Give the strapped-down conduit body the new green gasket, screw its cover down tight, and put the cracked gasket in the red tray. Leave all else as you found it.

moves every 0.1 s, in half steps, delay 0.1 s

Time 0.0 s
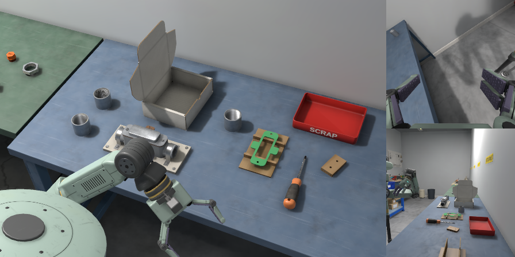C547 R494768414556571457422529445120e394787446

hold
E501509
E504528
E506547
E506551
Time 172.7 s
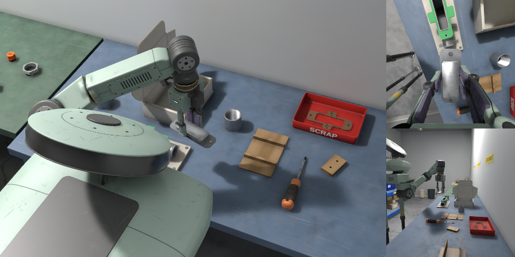C547 R486766505499600501565500576037e404735483

B500501500
B500502500
B500504500
B500507500
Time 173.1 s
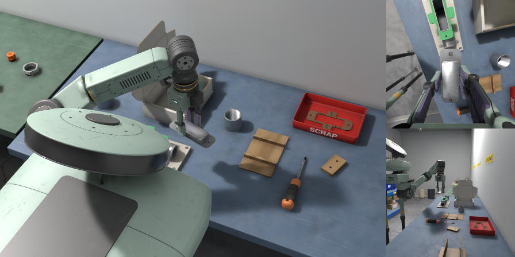C547 R486766505499600500565500576037e404735483

B499508500
B499509501
B500509501
B500509500
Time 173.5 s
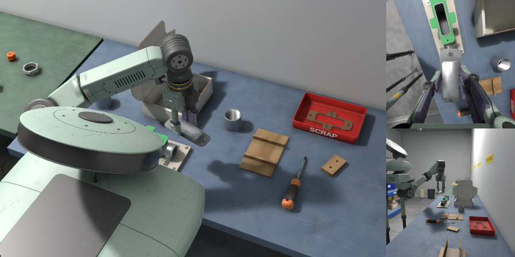C547 R482766506499600501564500576037e399735485

B500508500
B500506500
B500503500
hold
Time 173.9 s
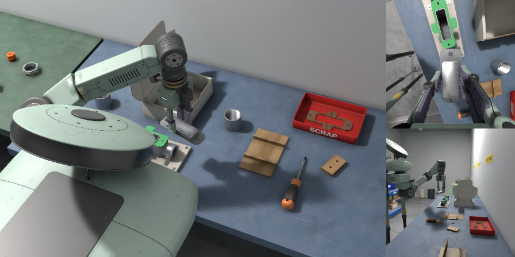C547 R479766508500600500564500576037e397735486

hold
B500501500
hold
B500501500
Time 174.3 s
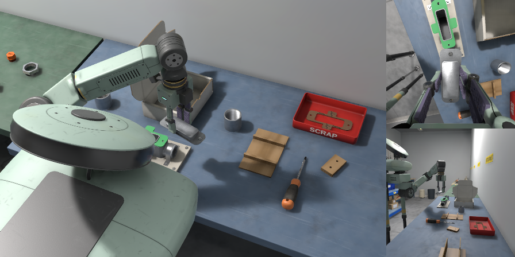C547 R479766508499600501564500576037e397735486

B499502500
hold
B500502500
B500503500
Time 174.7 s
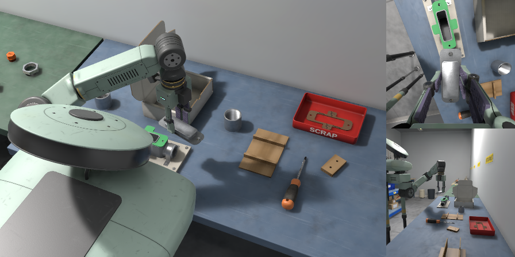C547 R478766508500600500564500576037e396735486

B500504500
B500503500
B500503500
B500504500
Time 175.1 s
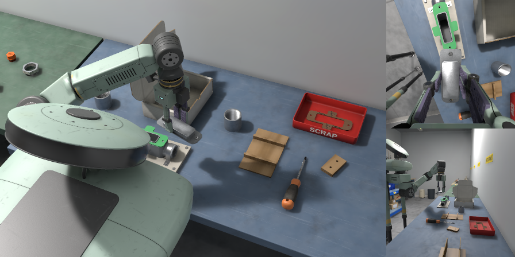C547 R477766508500600500564500576037e395735486

B500504500
B500504500
B500505500
B500505500
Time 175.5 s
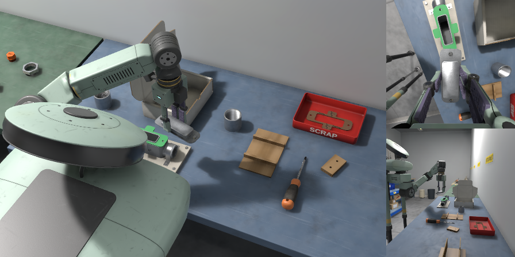C547 R476766509499600500564500576037e393735487

B500505500
B500505500
B499505500
B499505500
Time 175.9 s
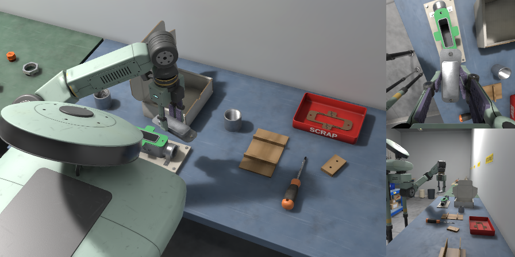C547 R473766510499600500564500576037e391735488

B500505500
B500505500
B500506500
B500506500
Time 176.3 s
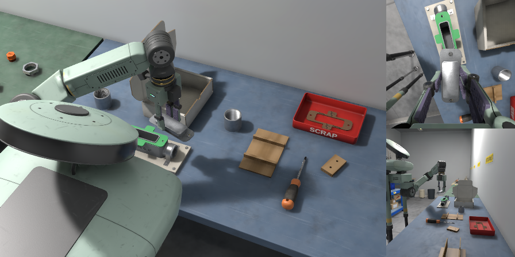C547 R471766511499600500564500576037e389735489

B500505500
B500505500
B500505500
B499505501
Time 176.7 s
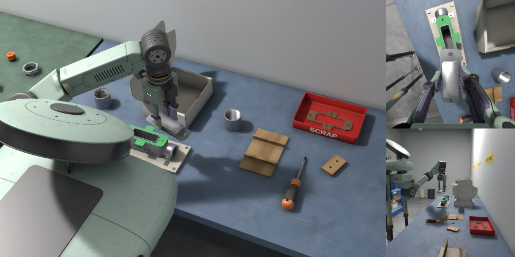C547 R469766512499600500564500576037e387735490

B499505501
B500505500
B500505500
B500504500
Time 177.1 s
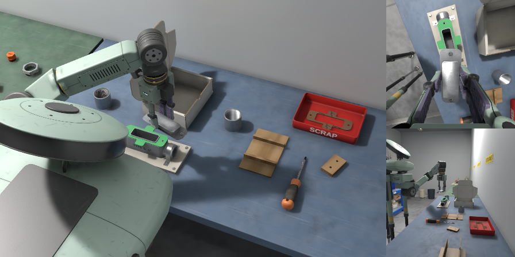C547 R467766513499600501564500577037e385735491

B500504500
B500504500
B500504500
B500504500
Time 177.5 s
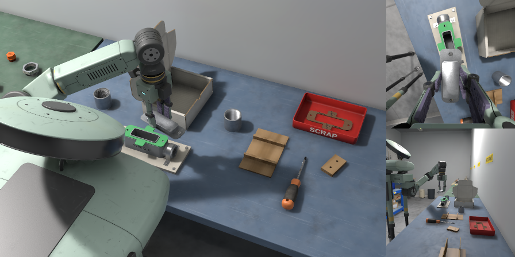C547 R465766514499600500564500577037e383735492

B500503500
B500503500
hold
B500502500
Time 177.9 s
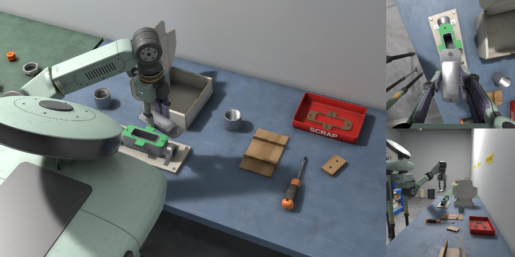C547 R464766514499600500564500577037e382735492

B500502500
B500502500
hold
B500501500
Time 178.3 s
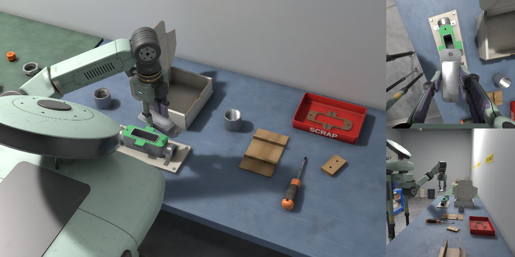C547 R463766515499600500564500577037e381735493

hold
hold
B499502500
B499504500
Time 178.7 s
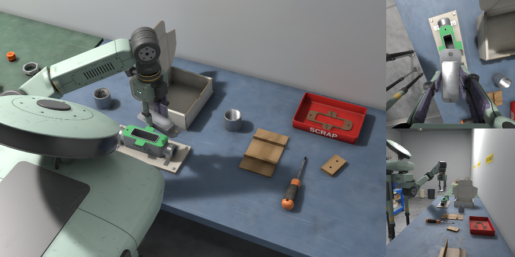C547 R463766515499600500564500577037e380735493

B500506500
B500507500
B500509500
B500509500
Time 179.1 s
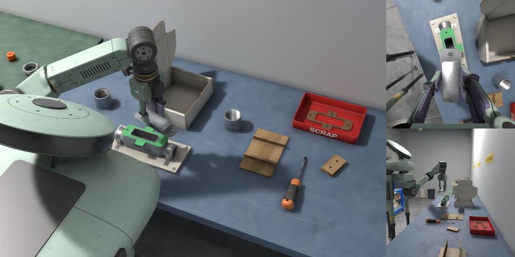C547 R461766516499600500564500577037e379735493

B500509500
B499508500
B499506500
B500504500
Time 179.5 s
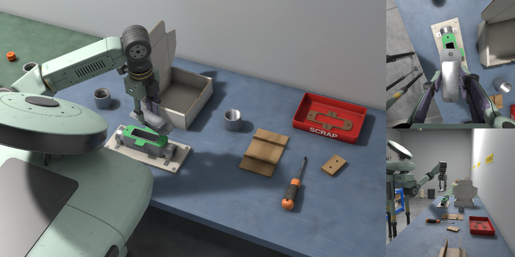C547 R457766517499600500564500577037e375735495

hold
B500501500
hold
hold
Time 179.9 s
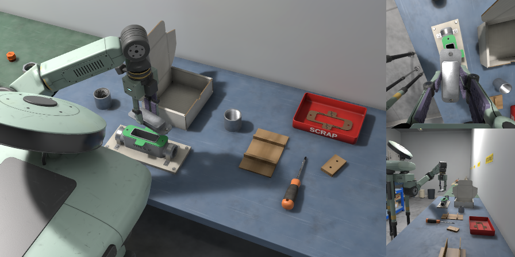C547 R456766518499600500564500577037e374735495

B500501500
B500502500
B500503500
hold
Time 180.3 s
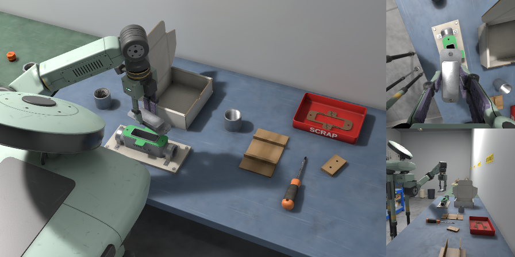C547 R456766518499600500564500577037e373735496

B500503500
B500503500
B500503500
B500504500
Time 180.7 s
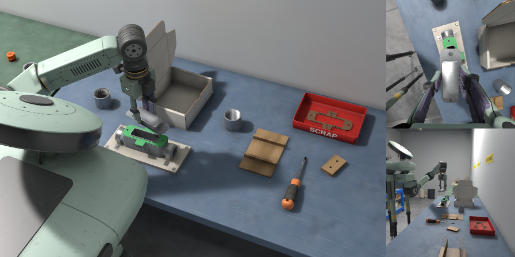C547 R454766518499600500564500577037e372735496

B500504500
B500504501
B499504501
B499505500
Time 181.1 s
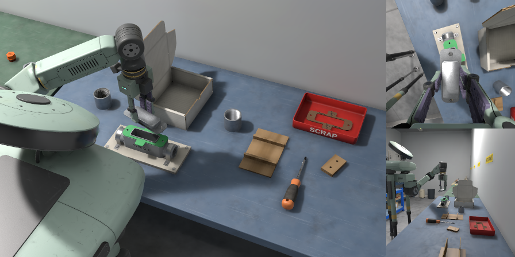C547 R453766519499600500564500577037e371735497

B500505500
B500505500
B500505500
B500505500
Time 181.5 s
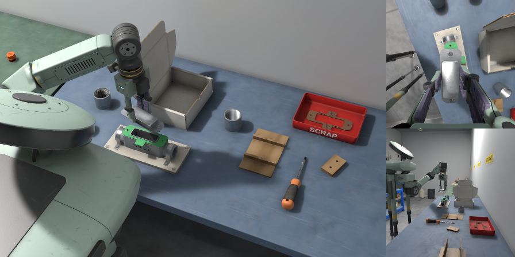C547 R451766520499600500564500577037e369735498

B500505500
B500505500
B500506500
B500506500
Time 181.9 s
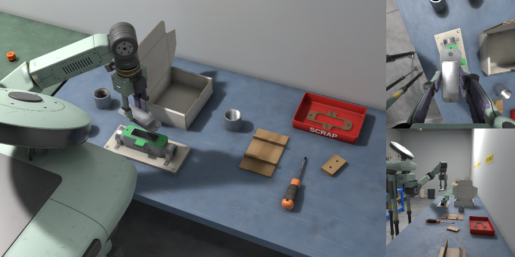C547 R448766521499600500564500577037e366735499

B499505500
B499505500
B500505500
B500505500
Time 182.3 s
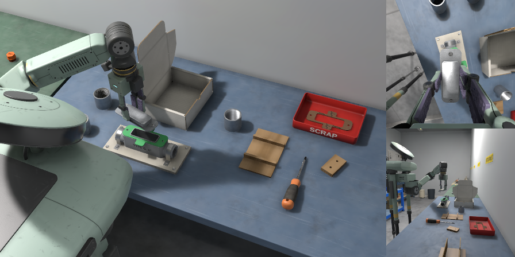C547 R446766521499600501564500577037e364735499

B500505500
B500505500
B500504500
B500504500
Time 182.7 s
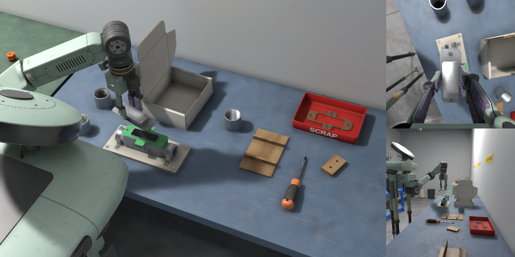C547 R444766523499600500564500577037e362735500

B500504500
B500504500
B500504500
B500503500
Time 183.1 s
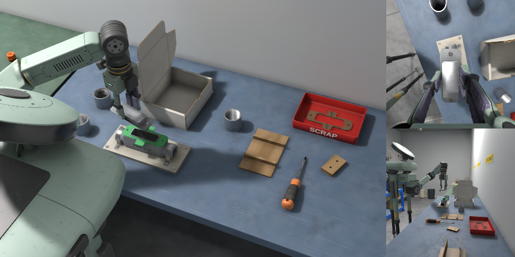C547 R443766523499600500564500577037e361735501

B499503500
hold
B500502500
hold
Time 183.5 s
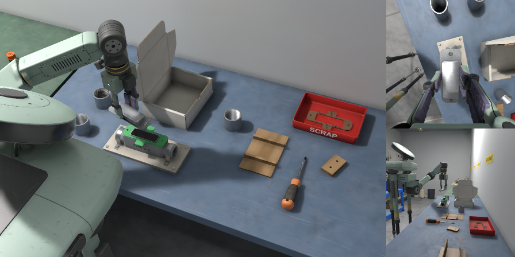C547 R442766524499600501564500577037e359735501

B500502500
hold
hold
hold
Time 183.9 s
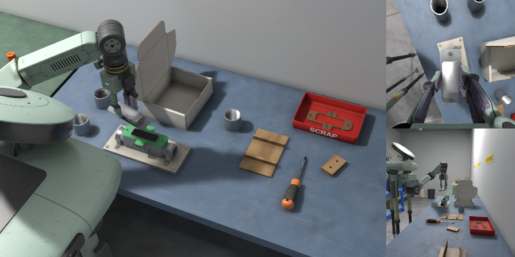C547 R441766524500600500564500577037e359735502

hold
hold
R501510488500490500500
R504522476500480500500
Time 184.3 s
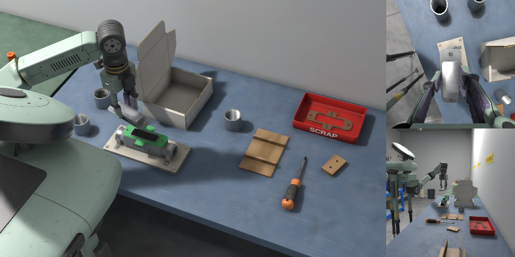C547 R441767524500600500563500577037e359735502

R504532467500474500500
R505536464499470498500
R505530469497474499500
R503520479497482499500
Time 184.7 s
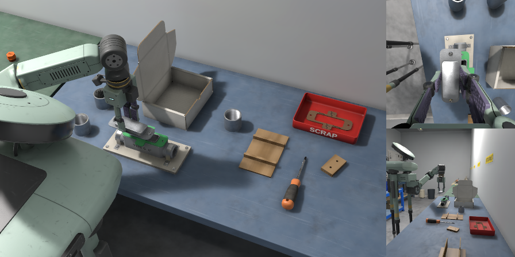C547 R442774516500600500547500589037e356734498

R501510488
R500502496500498500500
hold
hold
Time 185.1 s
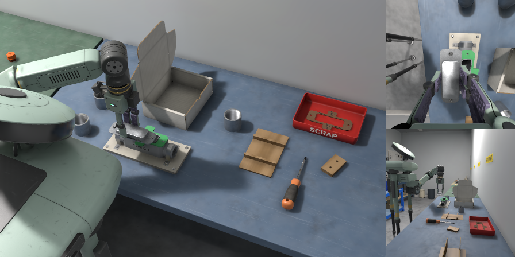C547 R442776514500600500541500591037e356733496

hold
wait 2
R510508515
R518518529500502500500
R526528541
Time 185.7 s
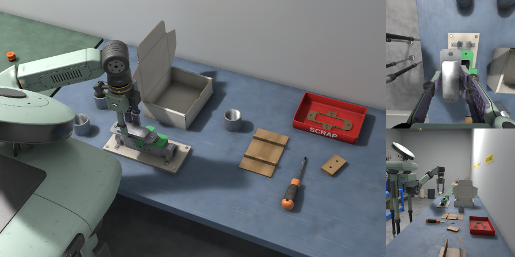C547 R444777516500600499541501591037e356733497

R529528542e525512534
R522524532502502499500
R513520518
R506518508
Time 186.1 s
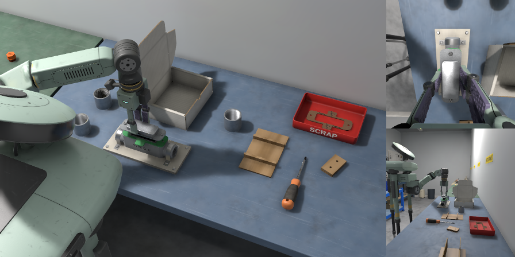C547 R449783524500600499543501590037e362735504

R501516502
R500512500
R498508501
R497504499
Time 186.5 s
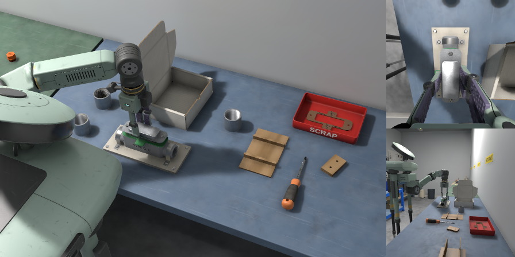C547 R449786525500600500543500590037e362736505

R494502496
R492500497
R492500497
R499502498
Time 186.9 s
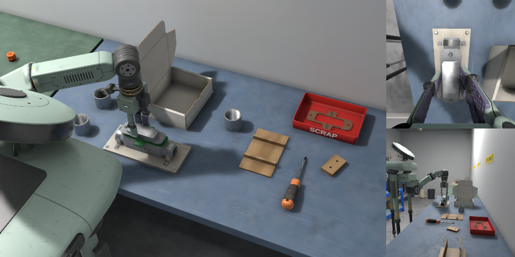C547 R448787524500600500543500590037e360737504

R505504502
R508502503
R509500505
R509500505
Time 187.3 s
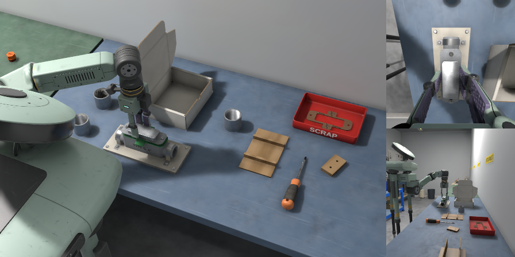C547 R449787525500600500543500590037e362736505

R508500503
R505502502
hold
R499502498
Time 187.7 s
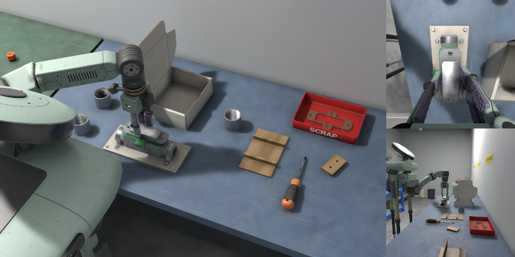C547 R450787525500600500543500590037e363736506

R496502497
R492500497
R492500497
hold
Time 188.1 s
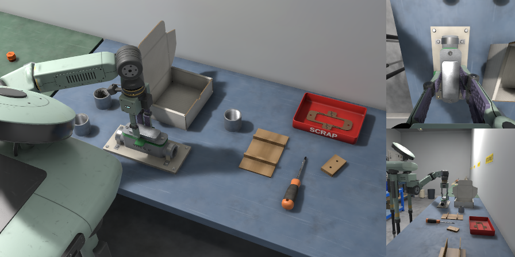C547 R449788525500600500543500590037e362736505

hold
hold
R497500499
R496500500
R497502499
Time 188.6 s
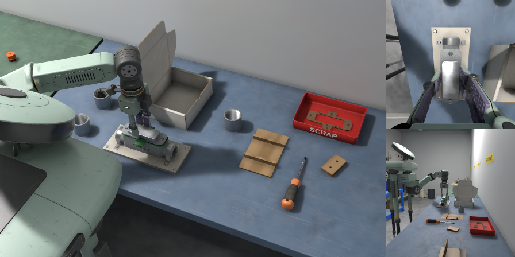C547 R449788524500600500543500590037e361737505

R499504498
R500506500
R500506500
R500504500
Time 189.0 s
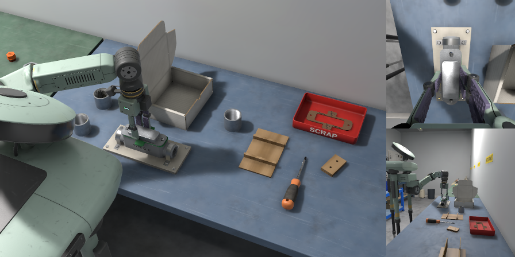C547 R449789524500600500543500590037e361737504

R500504500
hold
R497504499
hold
hold
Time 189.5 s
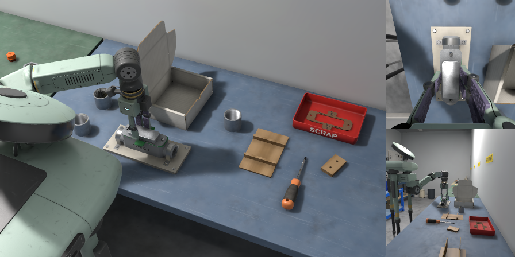C547 R449789524501600500543500590037e360737504

R500500500500500500500
hold
hold
hold
R500500500500500500519
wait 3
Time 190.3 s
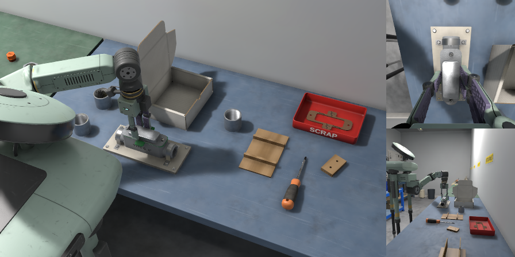C547 R449789524501600500543499590042e360737504

hold
hold
hold
hold
R500480500499500503500
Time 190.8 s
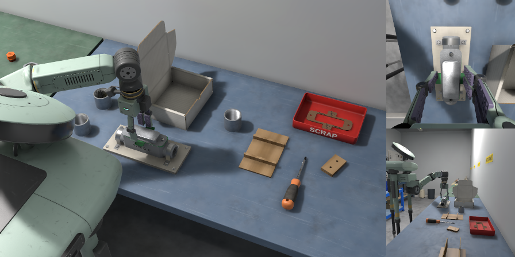C547 R449789524501600500543499590056e360737504

R499458498
R508448494501504502500
R523446487504510505500
R550460474509520509500e556464524
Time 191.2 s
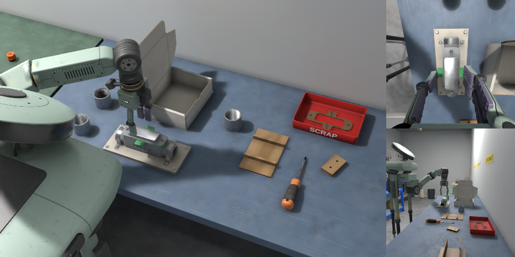C547 R450780523499600501545500589056e362734504

R572478461513530514500e583484553
R583490456516536515500e599482554
R590494452516538515500e610468540
R590496452518536514500e619482540
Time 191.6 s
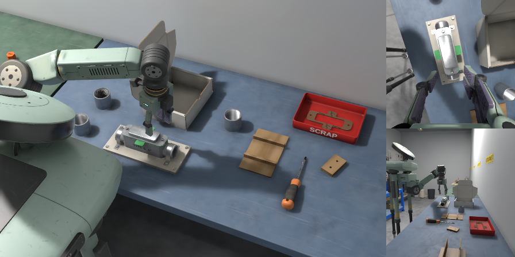C547 R466775515491599512565497576056e379728512

R590498452519536511500e620488533
R592502451520538508500e623492525
R588504453520536506500e621498517
R590506452520536506500e618492501
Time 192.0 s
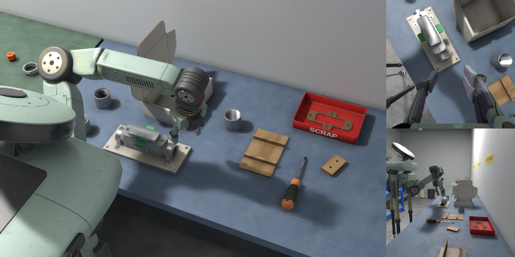C547 R486775504488595530584493554056e406724519

R591506454520536506500e617498495
R590508452521538503500e616510493
R590510452522536500500e606504480
R592512451521536499500e597494467
